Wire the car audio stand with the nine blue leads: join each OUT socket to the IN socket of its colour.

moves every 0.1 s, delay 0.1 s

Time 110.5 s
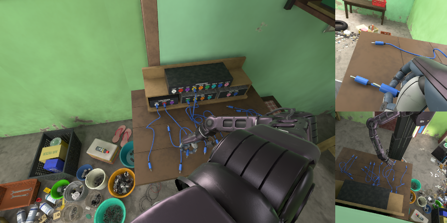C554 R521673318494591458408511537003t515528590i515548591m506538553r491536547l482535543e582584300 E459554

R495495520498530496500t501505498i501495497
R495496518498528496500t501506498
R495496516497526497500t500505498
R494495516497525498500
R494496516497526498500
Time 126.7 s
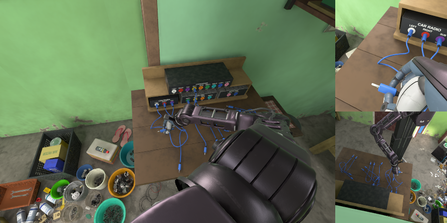C554 R495662340453579462494540591003t514528590i515548592m505538552r491536547l482535542e572596302 E459554

R511492520493532500500t502508496i502492495
R511492520493532501500t501507497i501493496
R511492520493532502500t501508497i501492496
R511492519493531502500t501509496i501491495
R511491520493532503500t501510495i502490494
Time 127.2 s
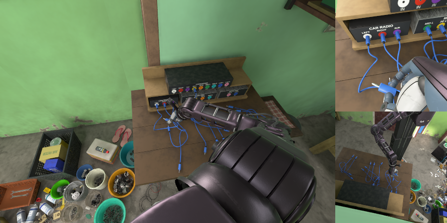C554 R500657352435574483540552575002t514528590i515547592m505538552r491536547l482535542e571599299 E459554

R510491521494532504500t502512495i503488493
R510492522494531505500t502513494i503487492
R509493524495531505500
R508493527496532506500e486508504
R507494528497530506500e487502510
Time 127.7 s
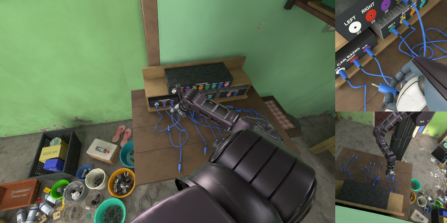C554 R505654363428569511566563541002t514528590i515547591m505538552r491536547l482535542e567603298 E459554

R506495532497527506500e487498516
R503497533498522505500e482499517
R500499531499515503500
R498500523500508501500
R498500513t502510495i502489493
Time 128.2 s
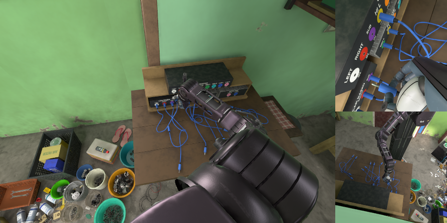C554 R508652381433563538570571507002t514528590i515547591m505538552r491536547l482535542e557604306 E459554

Rt501506498i501493496
Rt501505498i501494497
hold
hold
hold
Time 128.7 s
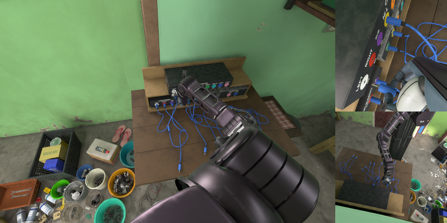C554 R508652383433563540571571506003t515528590i516547592m505538552r491536547l482535542e556604307 E459554

R498502503
R496504507
R496503508
R497501505
R499499502
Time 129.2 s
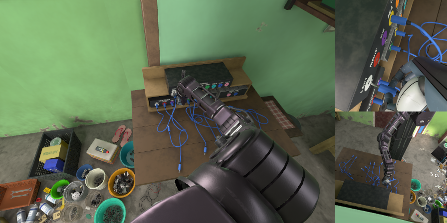C554 R507653386433563540571571507003t515528590i516547592m505538552r491536547l482535542e553604308 E459554

R500497500
R500496500
R499496500
R499498501
R499499502
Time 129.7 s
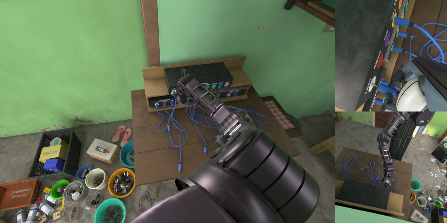C554 R507652387433563540571570506003t515528590i516547592m505538552r491536547l482535542e553604309 E459554

R499500502
hold
Rt502507497i501492495
Rt502509497i501491495
Rt502510496i502490494
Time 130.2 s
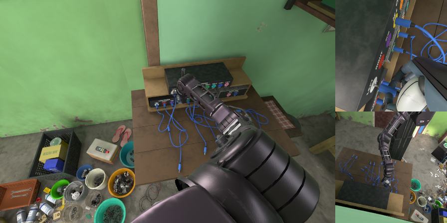C554 R507652387433563540571571507002t515528590i515547592m505538552r491536547l482535542e552604309 E459554

R499499501502503500500t503516492i504485490m500500501l500500501
R499498503505508500500t504523486i505479483
R498498505505508500500t504523485i505479482
R497497509503505500500t505524485i506478482
R496497513t504524484
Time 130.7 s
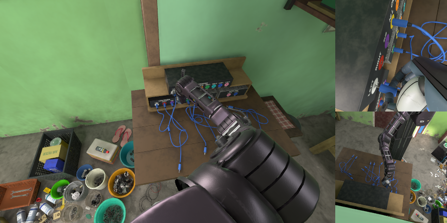C554 R507652389436561547571570504001t514529590i516547591m505538553r491536547l481535543e551605309 E459554

R497497514
R497498512
R497498509
R498499505
R500499499
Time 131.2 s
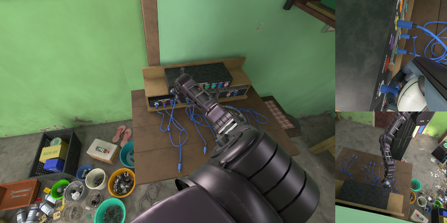C554 R506652392437561548571570503000t512530590i515548592m505538553r491536547l481535543e548605311 E459554

R501499496501500500500
R501499496
hold
Rt504521486i505480485m500500499l500500499
Rt504520487i505480486
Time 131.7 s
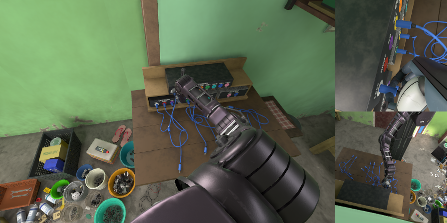C554 R507652390437561549571570504001t513529590i515547592m505538553r491536547l481535543e550605308 E459554

R500499498t504522485i505478484
Rt505523484i506478483
Rt504517489i504484488m500499502r500500501l501500501
Rt502505496i501497496m500499505r500499503l501498504
Rt501495500i499507499m500499508r500497506l501498506
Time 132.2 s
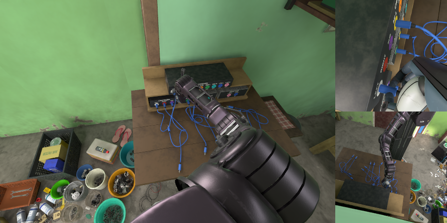C554 R507652390437561549571570504001t514529590i515547592m505537553r492536547l481535543e550605309 E459554

Rt500494501i499509500m500499508r500498507l500499504
Rt500494501i499508500m500500505r500499506l500500502
Ri499504500r500501505l500500501
Rt500499500i500501500m500501502l500500501
Ri500499500m500501502r500500503l500500501
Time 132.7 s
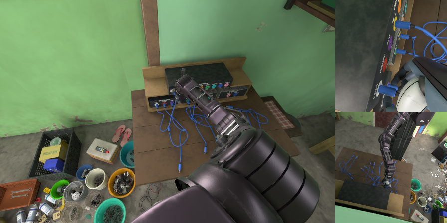C554 R507652390437560549571570504012t514522591i514557591m505536561r492534556l482533548e550605309 E459554

Rt500501500m500500502l500500501
Rr500500501l501499501
hold
R500499498m499501502r500501499
R505492491500499500500r500500499
R511485482500497500500
